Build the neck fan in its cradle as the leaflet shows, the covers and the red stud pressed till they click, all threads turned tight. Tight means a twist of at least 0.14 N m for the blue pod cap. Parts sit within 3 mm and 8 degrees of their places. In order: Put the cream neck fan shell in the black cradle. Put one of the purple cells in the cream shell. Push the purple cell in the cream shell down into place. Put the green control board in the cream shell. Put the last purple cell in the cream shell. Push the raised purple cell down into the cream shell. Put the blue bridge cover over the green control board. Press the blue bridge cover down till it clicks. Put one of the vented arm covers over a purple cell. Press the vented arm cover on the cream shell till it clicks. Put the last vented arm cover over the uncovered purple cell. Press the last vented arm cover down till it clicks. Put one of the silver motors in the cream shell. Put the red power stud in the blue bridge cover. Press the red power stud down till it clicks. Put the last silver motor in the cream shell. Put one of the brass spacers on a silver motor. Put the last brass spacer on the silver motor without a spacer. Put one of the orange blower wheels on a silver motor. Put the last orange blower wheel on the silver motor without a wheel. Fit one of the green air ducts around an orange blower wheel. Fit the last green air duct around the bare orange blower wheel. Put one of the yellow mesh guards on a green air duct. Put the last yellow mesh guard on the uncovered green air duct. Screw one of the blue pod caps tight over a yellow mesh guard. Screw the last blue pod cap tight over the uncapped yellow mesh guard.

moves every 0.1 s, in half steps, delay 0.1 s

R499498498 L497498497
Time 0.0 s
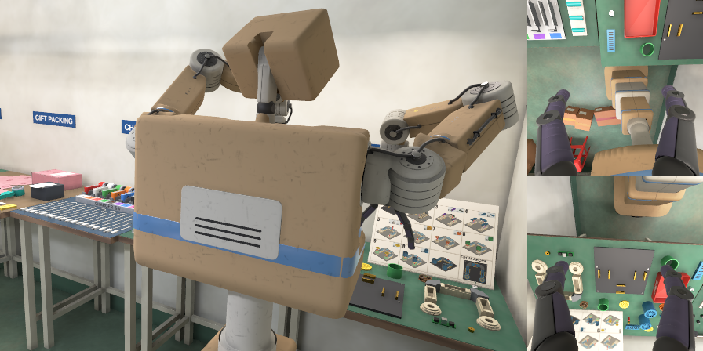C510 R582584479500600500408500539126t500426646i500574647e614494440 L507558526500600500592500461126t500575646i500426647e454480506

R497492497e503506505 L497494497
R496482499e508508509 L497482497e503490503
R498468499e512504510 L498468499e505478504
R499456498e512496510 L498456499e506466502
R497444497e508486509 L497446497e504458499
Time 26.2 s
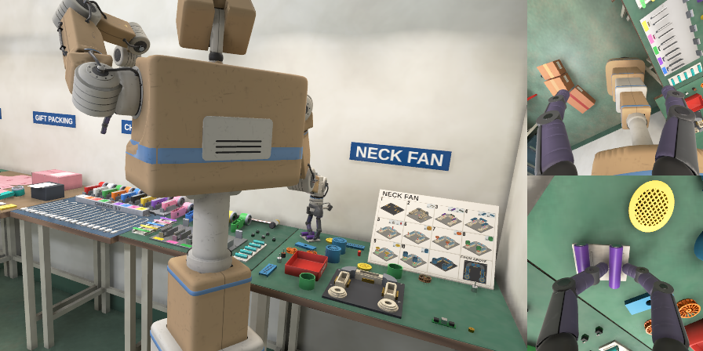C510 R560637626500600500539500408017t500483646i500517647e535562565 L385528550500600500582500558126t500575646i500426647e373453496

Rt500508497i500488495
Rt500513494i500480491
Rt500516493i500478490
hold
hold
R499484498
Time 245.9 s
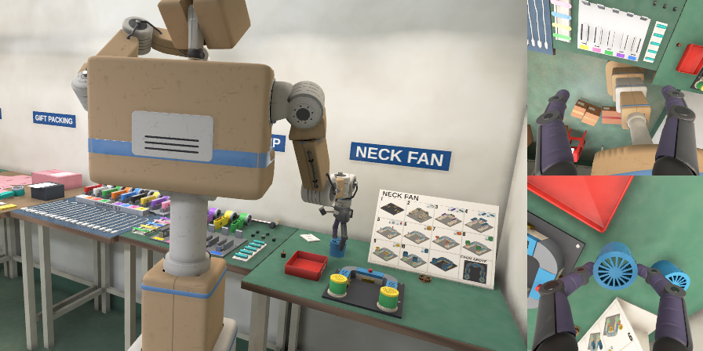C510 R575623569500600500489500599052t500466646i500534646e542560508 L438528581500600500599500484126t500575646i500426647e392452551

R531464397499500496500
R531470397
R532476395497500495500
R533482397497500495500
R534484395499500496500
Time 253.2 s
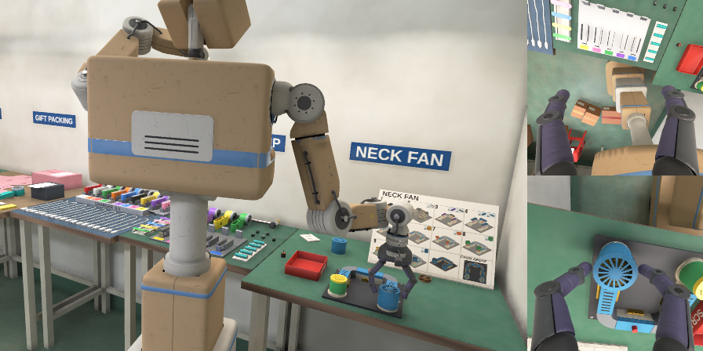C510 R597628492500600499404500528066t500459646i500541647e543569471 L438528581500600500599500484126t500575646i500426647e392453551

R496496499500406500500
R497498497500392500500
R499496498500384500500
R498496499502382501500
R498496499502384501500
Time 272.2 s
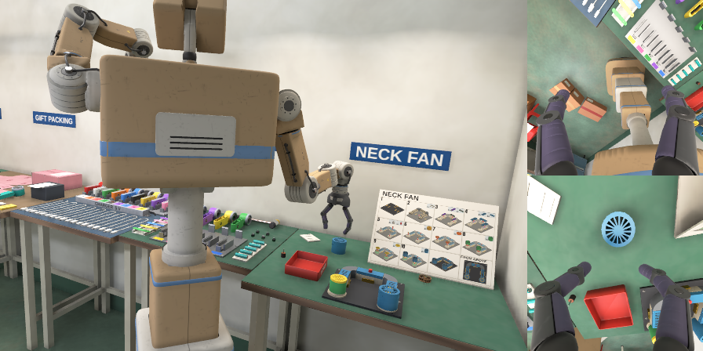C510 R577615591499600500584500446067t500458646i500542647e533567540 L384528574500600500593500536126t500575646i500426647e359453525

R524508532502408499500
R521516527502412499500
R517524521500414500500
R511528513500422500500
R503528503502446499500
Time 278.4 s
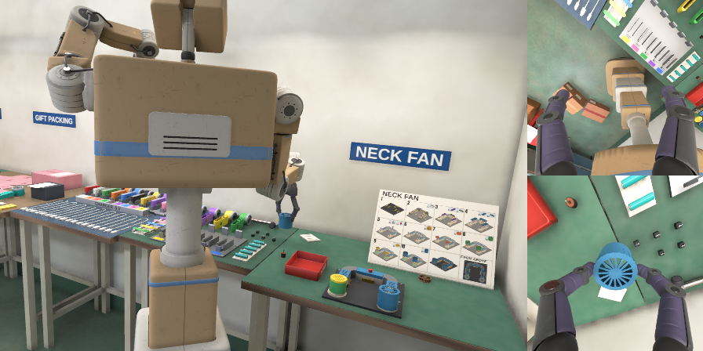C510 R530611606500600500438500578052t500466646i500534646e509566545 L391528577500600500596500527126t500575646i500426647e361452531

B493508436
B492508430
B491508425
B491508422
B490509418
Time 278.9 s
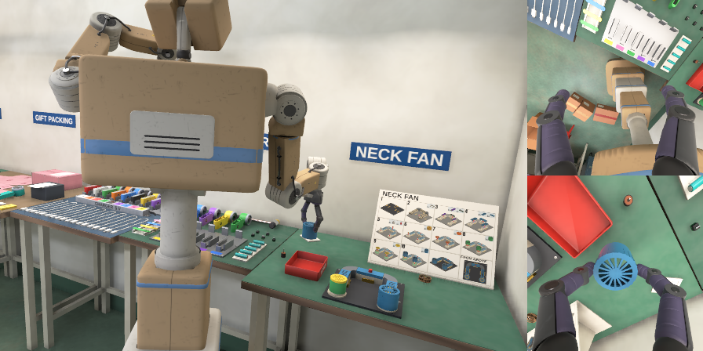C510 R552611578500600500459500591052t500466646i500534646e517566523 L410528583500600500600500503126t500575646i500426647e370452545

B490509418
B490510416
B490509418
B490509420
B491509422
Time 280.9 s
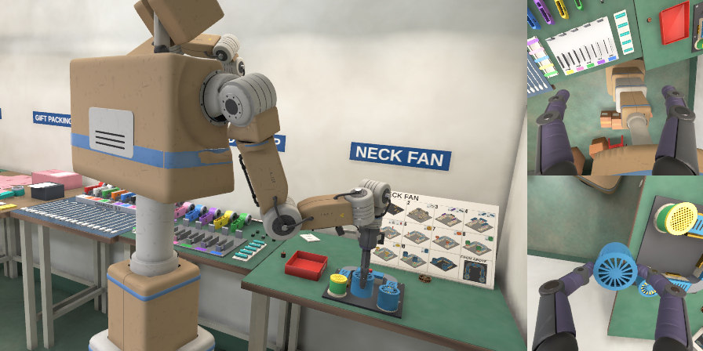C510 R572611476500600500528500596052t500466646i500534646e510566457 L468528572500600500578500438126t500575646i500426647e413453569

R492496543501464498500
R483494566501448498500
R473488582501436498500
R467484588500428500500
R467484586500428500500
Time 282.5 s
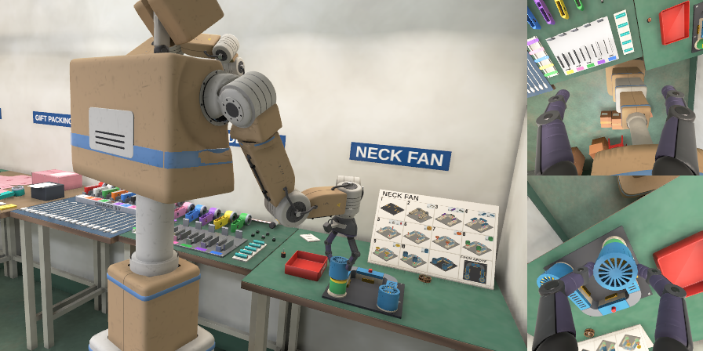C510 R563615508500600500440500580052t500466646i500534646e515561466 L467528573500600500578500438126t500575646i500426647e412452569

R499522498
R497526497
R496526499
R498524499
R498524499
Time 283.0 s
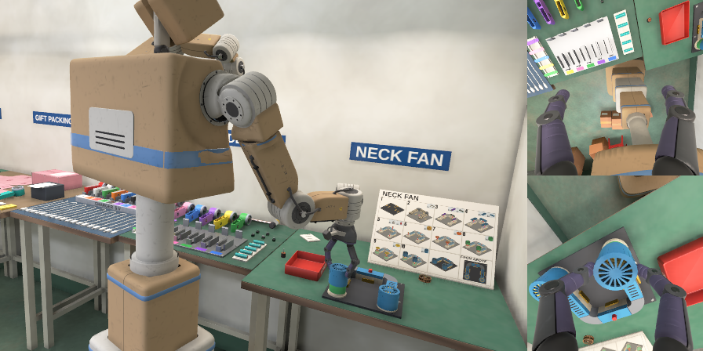C510 R563621507500600500440500580052t500466646i500534646e517561463 L467528572500600500578500438126t500575646i500426647e412452569

R498524499
R496520499
R498510499
hold
R496498499
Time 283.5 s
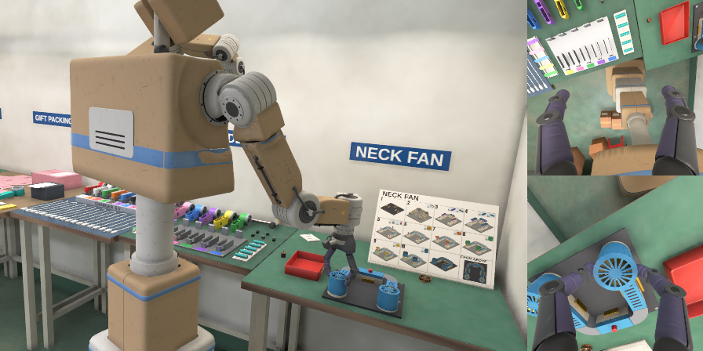C510 R563627508500600500440500580052t500466646i500534646e520561460 L468528572500600500578500438126t500575646i500426647e412452569

hold
R496498499500504500500
R496498499500532500500
R496498499500564500500
R496498499500588500500
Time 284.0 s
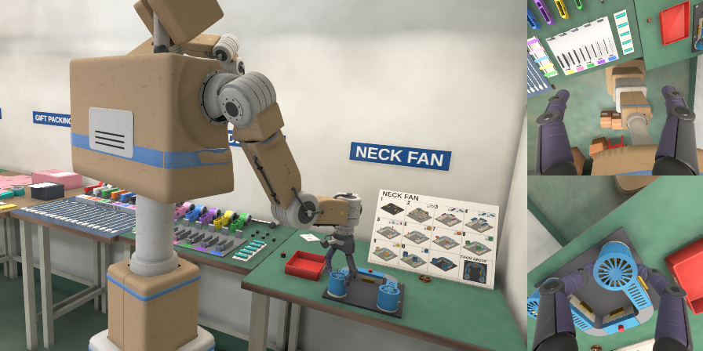C510 R563627508501600500448500585052t500466646i500534646e519561460 L467528572500600500578500438126t500575646i500426647e413453569

R496498499502606501500
R496498499502612501500
R496498499500614500500
R496498499500614500500
R496498499500612500500
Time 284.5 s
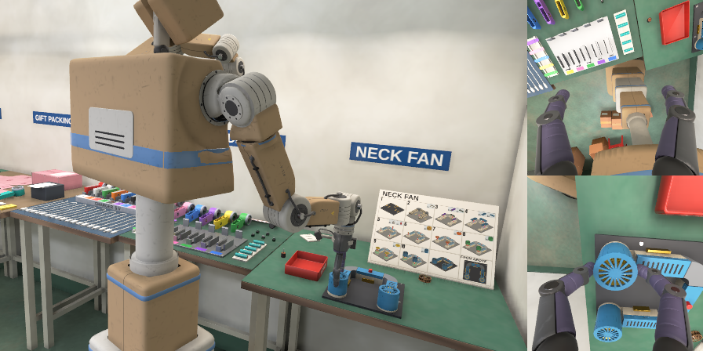C510 R563627508500600500547500589052t500466646i500534646e514563461 L467528572500600500578500438126t500575646i500426647e412453569

R497498497500614500500
R499498498501612498500t500511498i500483497
R497498497501612498500
R496498499500610500500
R498498499500612500500
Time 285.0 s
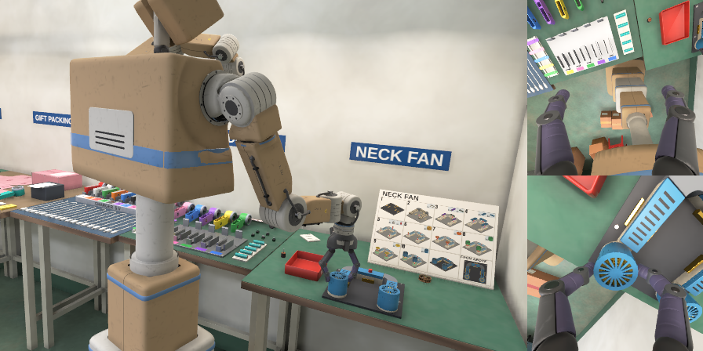C510 R563627508500600501600500504052t500466646i500535646e512563462 L467528573500600500578500438126t500575646i500426647e412452569

R499498498500610500500i500483497
R497498497500614500500
R496498499500612500500
R496498499500612500500t500510498i500485497
R496498499500612500500t500509498
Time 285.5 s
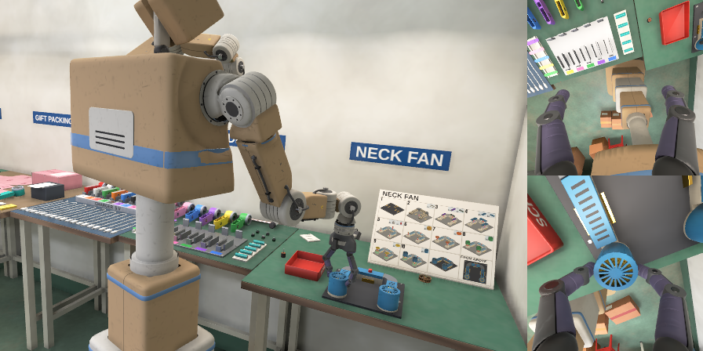C510 R563628508500600501555501416052t500466646i500535646e512561467 L467528573500600500578500438126t500575646i500426647e412452569

R496498499500612500500
R496498499499614502500t500510498e504476537
R496498499499612502500t500511498i500484497
R496498499500610500500
R494498498500614500500i500483497
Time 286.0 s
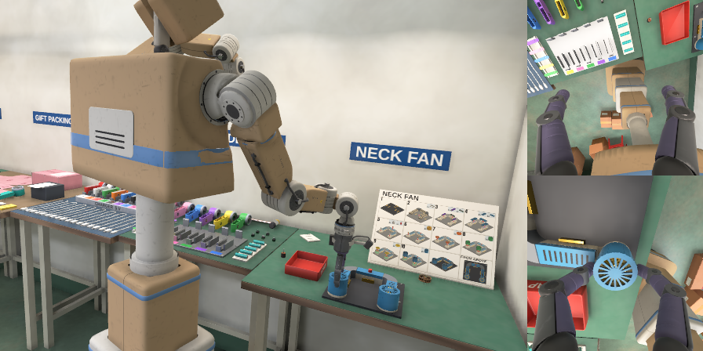C510 R563628508500600501457501410052t500466646i500534646e513557475 L467528572500600500578500438126t500575646i500426647e412452569

R494496498500614500500
R496496501499610502500i500484497
R496498501499610502500e507474527
R496498501500598500500t500511498i500486498
R496498499500582500500t500508499i500490499
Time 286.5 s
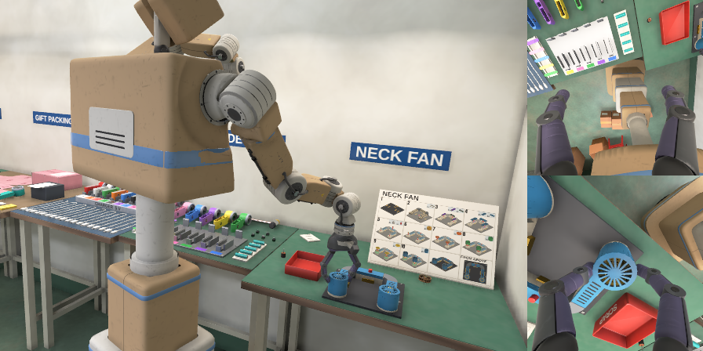C510 R563628508500600500400500490052t500465646i500534646e513550483 L467528572500600500578500438126t500575646i500426647e412452569

R496498499500546500500t500503500i500496500
Rt500499500i500501500
R496498499500502500500t500497500i500503500
Rt500496500i500505500
Rt500495500i500506500
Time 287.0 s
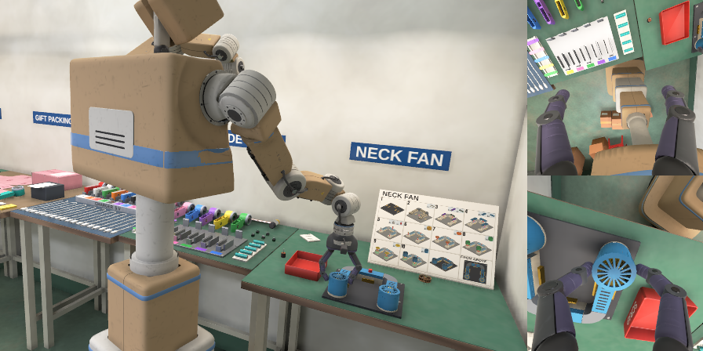C510 R563628508500600500402500520057t500462646i500536647e513548485 L467528573500600500578500438126t500575646i500426647e412452569

Rt500496500
Rt500498500
hold
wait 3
R499494496
hold
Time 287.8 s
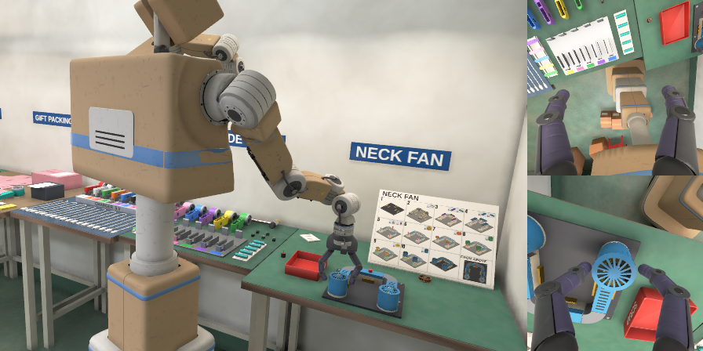C510 R563628508500600500402500519066t500458646i500541647e513548485 L467528573500600500578500438126t500575646i500426647e412452569

R499496498
hold
hold
R499496498500466500500
R499496498500430500500
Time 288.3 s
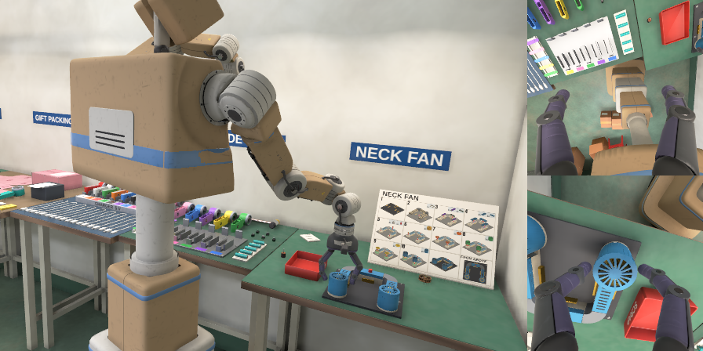C510 R563628507500600500402500519066t500458646i500541647e513548485 L467528573500600500578500438126t500575646i500426647e412452569

R497496497500404500500e502518480
R497496497500390500500
R497498497500384500500
R498496499501384498500
R496496499501384498500e497526466
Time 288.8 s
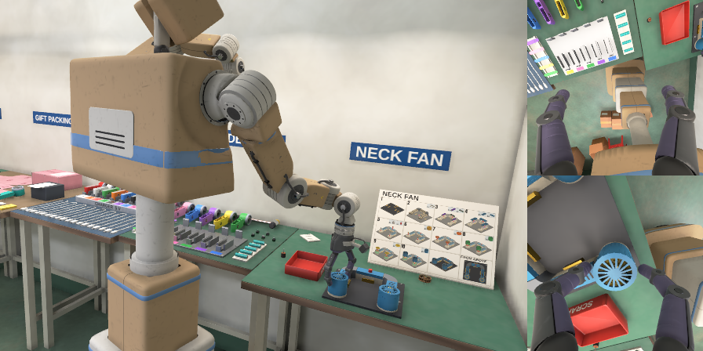C510 R563628507500600500429500430066t500458646i500541647e513552480 L467528572500600500578500438126t500575646i500426647e412452569

R496496499500384500500
R497496497500382500500
R497496497502382501500
R499496498502386501500
R499496498500384500500
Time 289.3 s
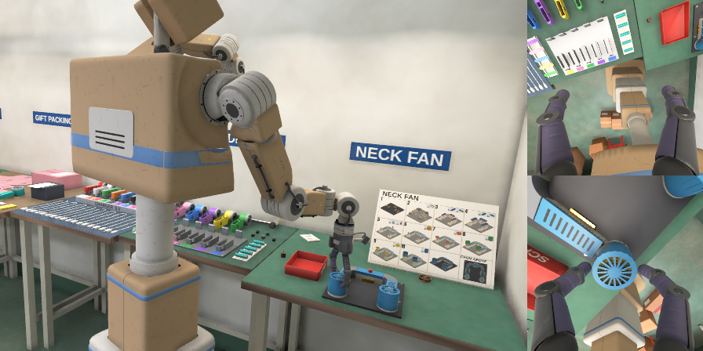C510 R563628507500600500529500404066t500458646i500541647e513559471 L467528572500600500578500438126t500575646i500426647e412452569

R498496499500386500500
R498498499502386501500
R498498499502384501500
R499496498502382501500
R499496498500382500500
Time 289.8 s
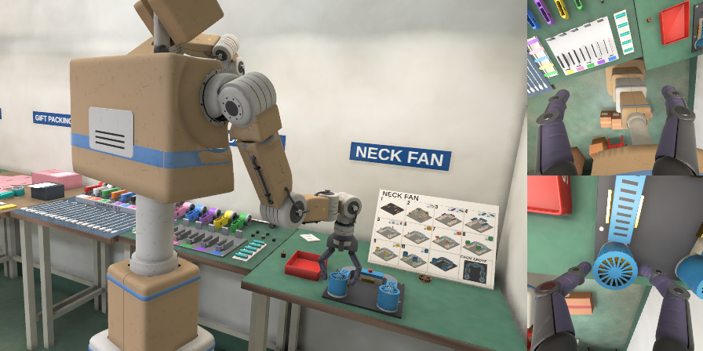C510 R563628507500600500598500480066t500458646i500541647e512562464 L467528572500600500578500438126t500575646i500426647e412452569

R496498499500384500500
R496496499500384500500
R498496499502382501500
R498496499502382501500
R498496499500382500500
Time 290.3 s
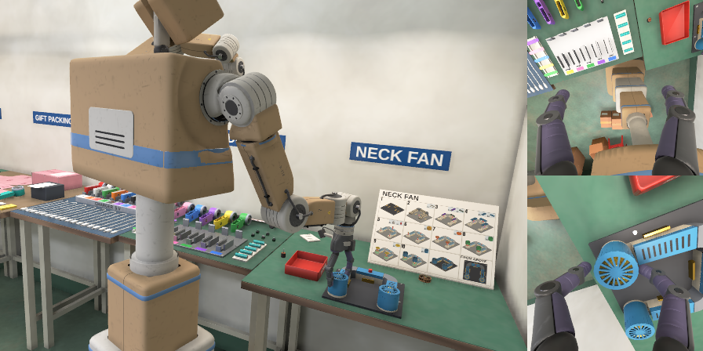C510 R563628507500600500564500577066t500458646i500541647e513563461 L467528572500600500578500438126t500575646i500426647e412452569

R498496499500382500500
R498496499500382500500
R498496499500386500500
R496496499500384500500
R496496499500384500500
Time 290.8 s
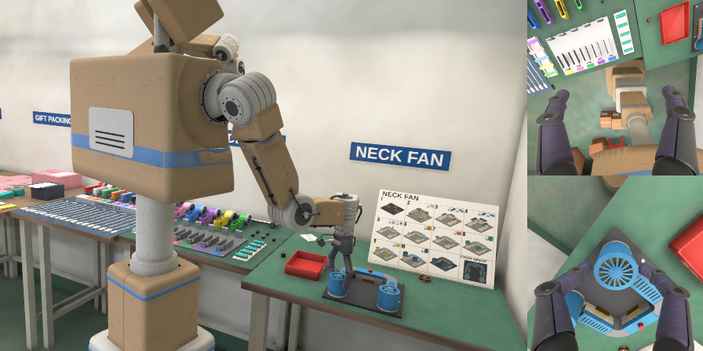C510 R563628507501600500462500592066t500458646i500541647e517562460 L467528572500600500578500438126t500575646i500426647e412452569

R498496499500386500500
R498498499498384499500
R496496499498384499500
R497496497499382502500
R497496497499384502500
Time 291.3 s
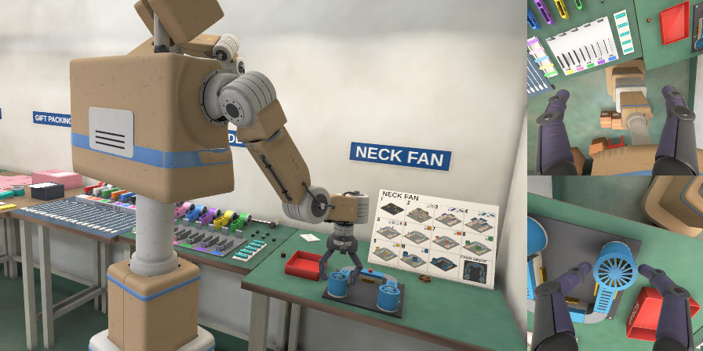C510 R563628507501600500401501511066t500458646i500541647e525557460 L468528572500600500578500438126t500575646i500426647e412452569

R498494499500384500500
R496494499500382500500
R496496499500384500500
R496496499500384500500
R496494499500400500500
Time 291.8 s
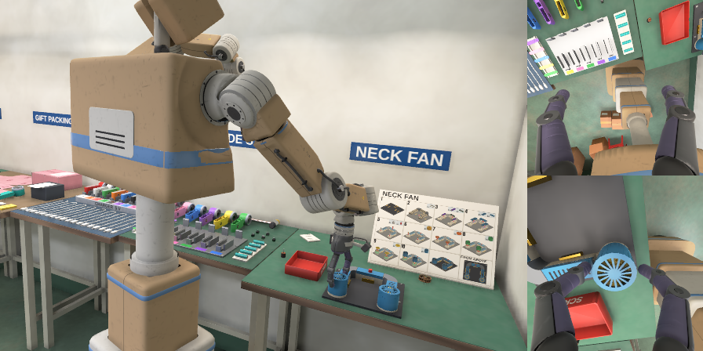C510 R563628507501600500444501417066t500458646i500541647e535550459 L468528572500600500578500438126t500575646i500426647e412452570

R497494497500418500500t500505500i500495500e510486507
R498496499500450500500
R498496499500482500500t500505500i500495500
Rt500501500i500499500
Rt500504499i500494499
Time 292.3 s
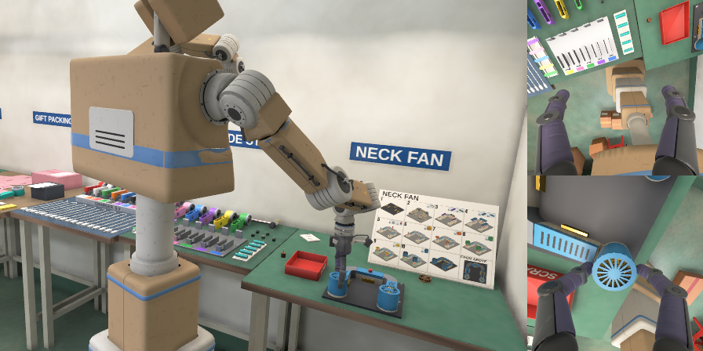C510 R563628507500600500491500400057t500463646i500536647e538547460 L468528572500600500578500438126t500575646i500426647e412452570

Rt500509499i500487498
Rt500514497i500481496
Rt500514497i500482496
Rt500516497i500480496
Rt500514497i500482496
Rt500513498
Rt500512498i500485497
Rt500511498i500486497
hold
Rt500510498i500487497
R494496498i500487498
hold
Rt500511498
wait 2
R494496498500532500500
R494496498500568500500
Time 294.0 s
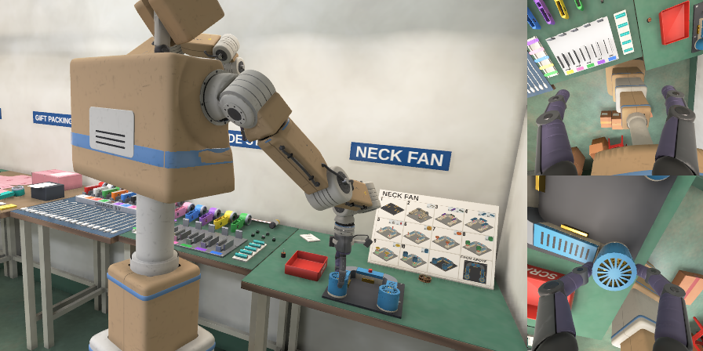C510 R563628507500600500490500400052t500465646i500533646e538547460 L468528572500600500578500438126t500575646i500426647e412452570

R494496498500592500500
R494496500500606500500e480520505
R494496500500612500500
R496496499502614501500
R496496499502616499500
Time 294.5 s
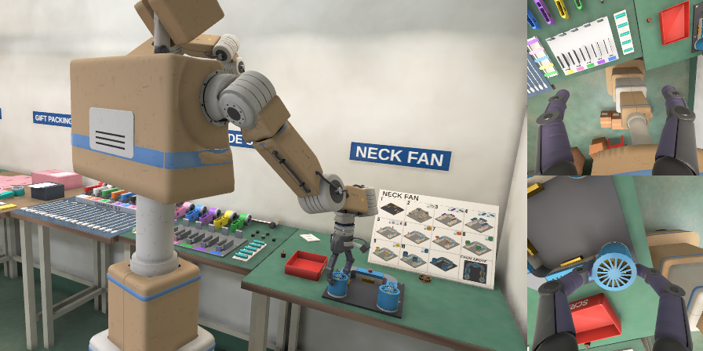C510 R563628507500600500421500439052t500465646i500533646e533551460 L468528572500600500578500438126t500575646i500426647e412453569

R496496499500616500500t500509499i500488498
R496496499500614500500e463522506
R496496499500614500500
R496496499501612498500i500488498
R496496499501614498500t500508499i500489498
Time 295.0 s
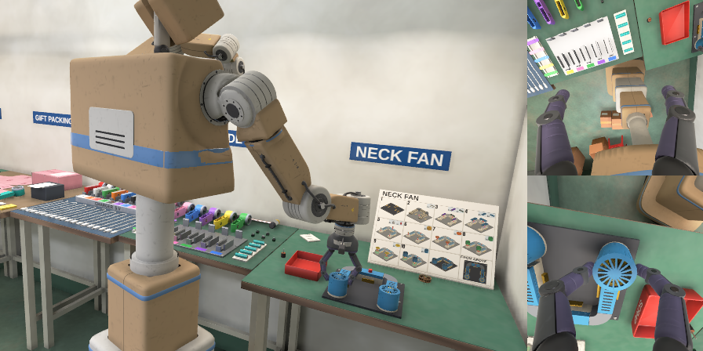C510 R563628507500600500408499539052t500465646i500534647e525558460 L467528572500600500578500438126t500575646i500426647e412452569

R496496499500612500500t500507499i500490498
R496496499500612500500
R496496499500614500500t500506499i500491498
R496496499501614498500i500490498
R498496499499614498500t500507499i500488498
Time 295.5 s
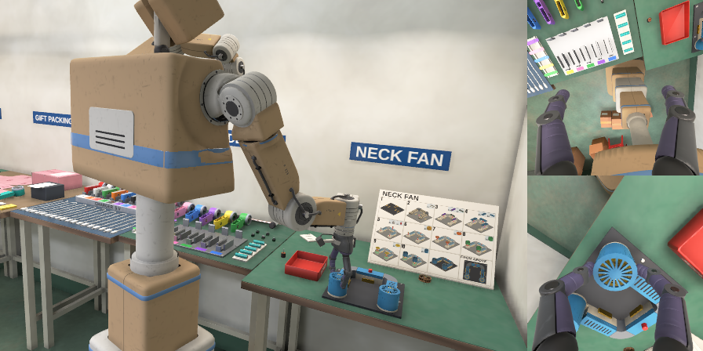C510 R563628507500600501488499599053t500465646i500535647e517562460 L468528572500600500578500438126t500575646i500426647e412452569

R496496499500612500500t500508498i500485497
R496496499500612500500
R499496498500614500500i500486497
R498496499499612498500t500507499
R496496499499614498500
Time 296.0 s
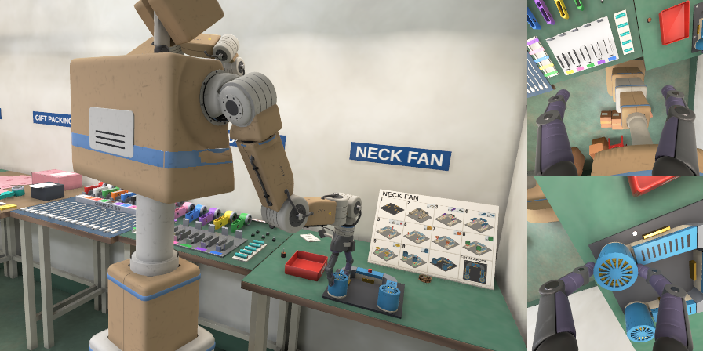C510 R563628507500600501580500560052t500466646i500535647e513563461 L468528572500600500578500438126t500575646i500426647e412452569

R496496499500614500500
R496496499500612500500
R498496499500614500500
R496496499500614500500
R496496499498614499500
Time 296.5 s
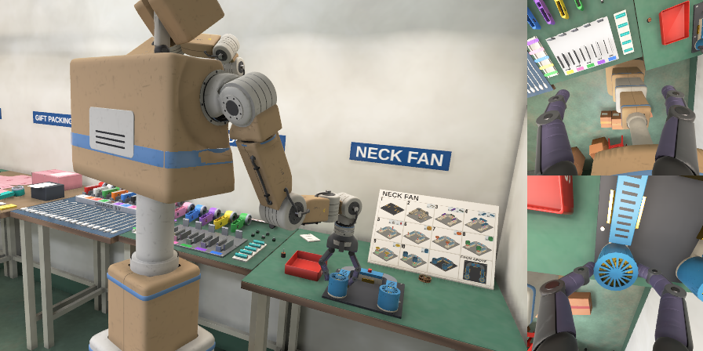C510 R563628507500600501592500461052t500466646i500535646e512563464 L468528572500600500578500438126t500575646i500426647e412452570

R496496499498612499500
R496496499500612500500
R496496499500614500500
R494496498498614499500
R494496500498612499500
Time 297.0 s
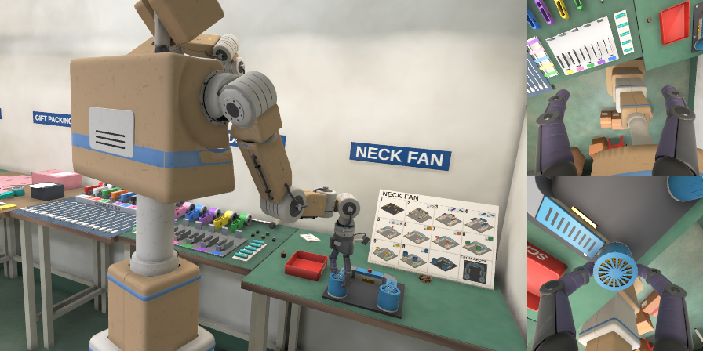C510 R563628507500600501512501401052t500466646i500534646e512559471 L468528572500600500578500438126t500575646i500426647e412452570

R496496501500598500500
R496494501500582500500e506480529
R496494501498566499500
R496496501498550499500t500510498
R496496499500544500500i500487498
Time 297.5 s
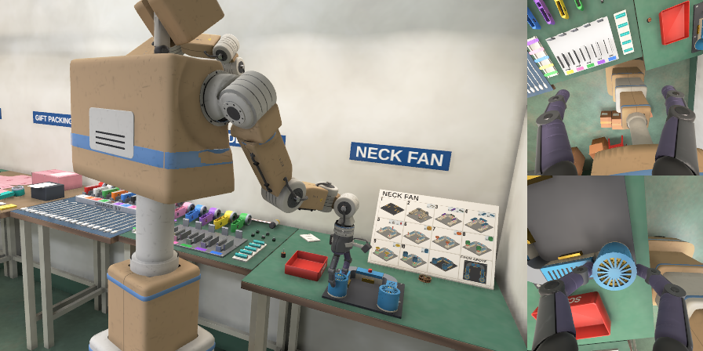C510 R563628507501600501434501425052t500465646i500533646e512555478 L468528572500600500578500438126t500575646i500426647e412453569

R497496497500542500500t500511498i500486498
R497496497500530500500
R497496497500500500500i500487498
hold
R499496498
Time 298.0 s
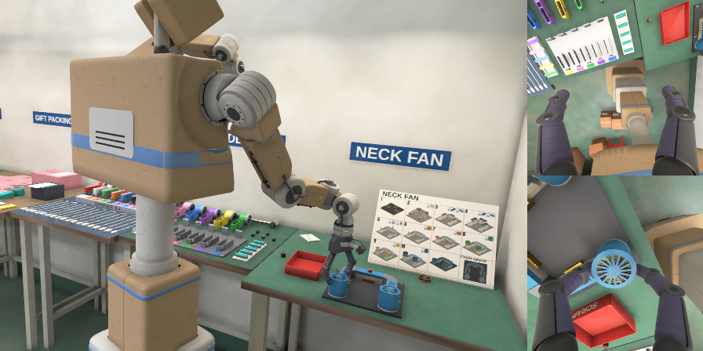C510 R563628508500600501415501447052t500464646i500533646e512553481 L467528573500600500578500438126t500575646i500426647e412453569

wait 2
Rt500510498
Rt500505499i500494499
R499494498t500499500i500499500
R499480498t500497500i500502500
R499462498t500499500i500501500e513496498
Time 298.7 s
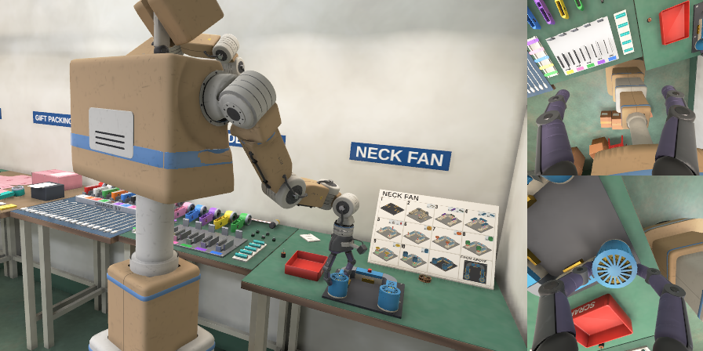C510 R563628508500600501418500443053t500464646i500534647e513553481 L467528573500600500578500438126t500575646i500426647e412453569

R501448498t500498500i500502500e522498488
R501446496t500495500i500506500e537512458
R500446494t500494500i500508500e548518435
R489444480i500506500e554524405
R477440464e536532388
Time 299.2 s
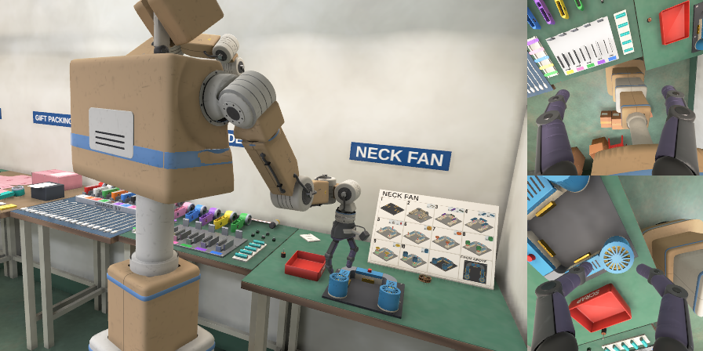C510 R564617508501600501418501443065t500459646i500540647e519555472 L467528573500600500578500438126t500575646i500426647e412453569

R473460457e507532409
R480484461e488524447
R488498478e489514480
R494498492e494504498
hold
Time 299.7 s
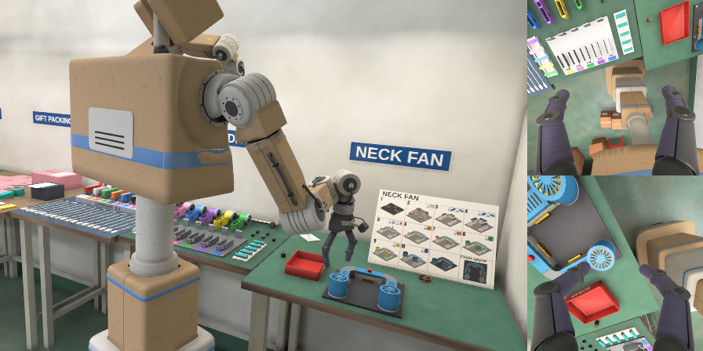C510 R559610500501600501418501443069t500457646i500542647e523562452 L467528572500600500578500438126t500575646i500426647e412453569

hold
hold
hold
hold
hold
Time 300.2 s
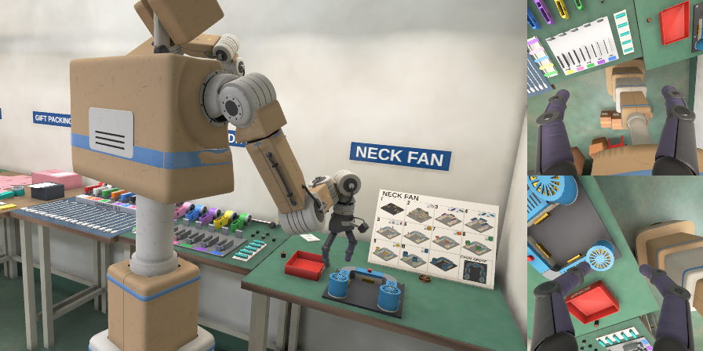C510 R559610499500600501418501443069t500457646i500542647e522562451 L468528572500600500578500438126t500575646i500426647e412453569

hold
hold
hold
hold
hold
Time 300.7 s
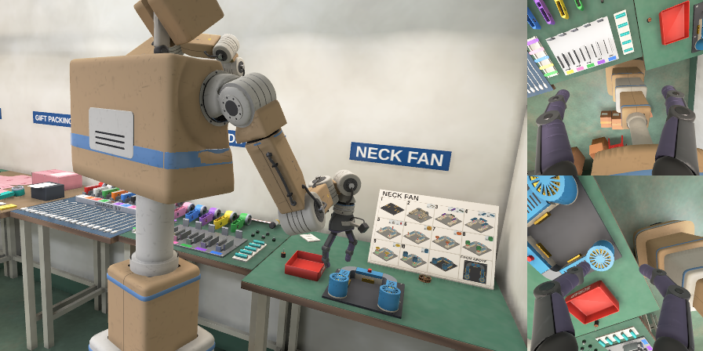C510 R559610499500600501418501443069t500457646i500542647e522562452 L467528572500600500578500438126t500575646i500426647e412453569

hold
hold
hold
hold
hold
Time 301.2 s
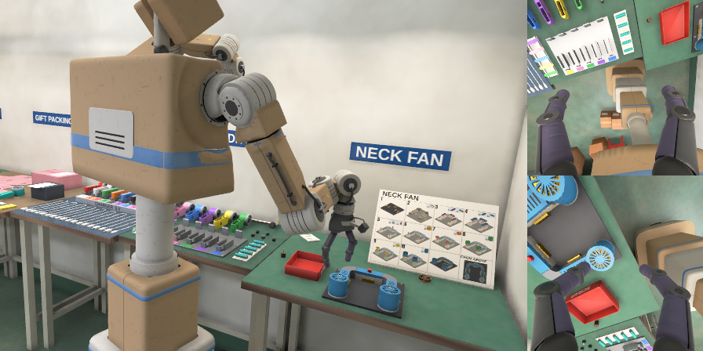C510 R559610500500600501418501443069t500457646i500542647e522562452 L467528572500600500578500438126t500575646i500426647e412453569

done
